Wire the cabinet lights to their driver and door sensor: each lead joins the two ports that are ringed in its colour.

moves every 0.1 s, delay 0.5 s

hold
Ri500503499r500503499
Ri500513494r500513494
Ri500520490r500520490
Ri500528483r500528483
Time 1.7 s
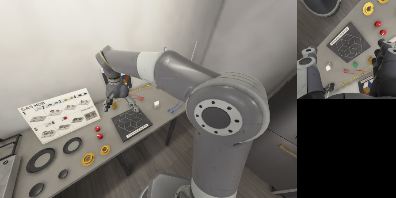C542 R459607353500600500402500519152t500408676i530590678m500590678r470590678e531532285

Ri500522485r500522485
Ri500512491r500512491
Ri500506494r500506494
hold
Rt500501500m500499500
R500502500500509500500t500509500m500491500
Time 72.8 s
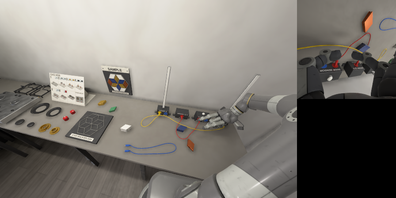C542 R609659355455589497413456480024t500475658i530624657m500522660r470624657e597549284

R438499488502484496500
R438500488502485497500
R438500488503485497500
R438499488504485497500
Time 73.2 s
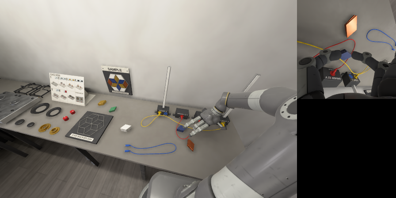C542 R581659349464593490417463458024t500475658i530625657m500522660r470624657e581539281

R438499488504485497500
R438500488503485498500
R439500488503485498500
R439500488504485498500
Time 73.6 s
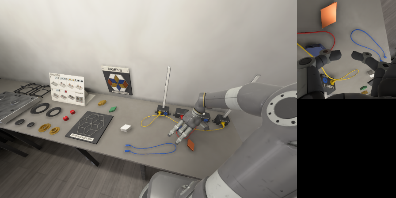C542 R554659343473595486427471438024t500475658i530625657m500522660r470624657e565532277

R438500488505485498500
R438500488505484499500
R438500488505484499500
R438500488505485500500
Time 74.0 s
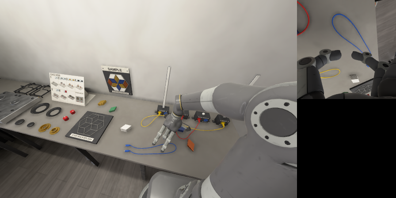C542 R527659338482597486443478421024t500475658i530625657m500522660r470624657e551529272

R438500488504485500500
R439505489504485500500e502513543
R441513489505485500500e502520557
R449522490505486501500e496526561
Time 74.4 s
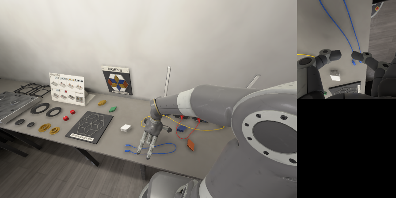C542 R499659332489599490463487408024t500475658i530625657m500522660r470624657e545528272

R457530491505487501500e488531559
R467533494504490501500e480526543
R478531496e477517524
R489520498e485509512
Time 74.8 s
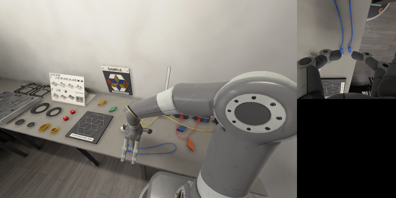C542 R472661327493600495485494401024t500475658i530625657m500522660r470624657e544531285

R498507501500500501500e496503504
hold
hold
hold
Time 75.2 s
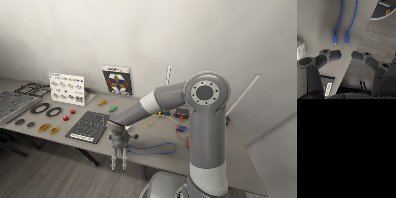C542 R454674323494600499503500400024t500475658i530625657m500523660r470624657e537544309

R500500500
R500503500
R500513499500498500500
R501522499
